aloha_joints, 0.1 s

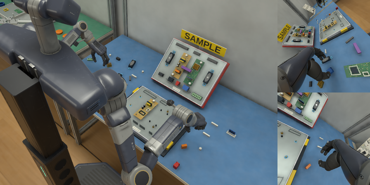R joints 105 42 -92 108 36 -65 12, 417 -403 954, 0 0 -100, 98 -21 0, 25, tips 15 27 124, 24 67 125, 6 67 125, -10 40 66, -21 39 59. L joints 57 40 -47 75 66 -97 -79, 472 301 944, 1 0 -100, -27 96 0, 52, tips 15 -13 124, 24 -80 125, 6 -80 125, -10 -40 66, -21 -39 60. Torso joints 688. Base. Camera -307 -677 1978, 52 44 -73, 65 -76 1
[0.996, 0.698, -0.825, 1.302, 1.156, -1.689, -1.376, 0.54, 0.015, -0.013, 0.124, 0.024, -0.080, 0.125, 0.006, -0.080, 0.125, -0.010, -0.040, 0.066, -0.021, -0.039, 0.060, 1.831, 0.741, -1.610, 1.877, 0.632, -1.130, 0.209, 0.26, 0.015, 0.027, 0.124, 0.024, 0.067, 0.125, 0.006, 0.067, 0.125, -0.010, 0.040, 0.066, -0.021, 0.039, 0.059, 0.688, 0.000, 0.000, 0.000]

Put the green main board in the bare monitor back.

[1.095, 0.655, -0.902, 1.313, 1.164, -1.760, -1.560, 0.54, 0.015, -0.012, 0.124, 0.024, -0.080, 0.125, 0.006, -0.080, 0.125, -0.010, -0.041, 0.066, -0.021, -0.039, 0.060, 1.833, 0.740, -1.613, 1.876, 0.630, -1.128, 0.208, 0.26, 0.016, 0.027, 0.125, 0.024, 0.067, 0.125, 0.006, 0.067, 0.125, -0.010, 0.040, 0.066, -0.022, 0.039, 0.059, 0.688, 0.000, 0.000, 0.000]
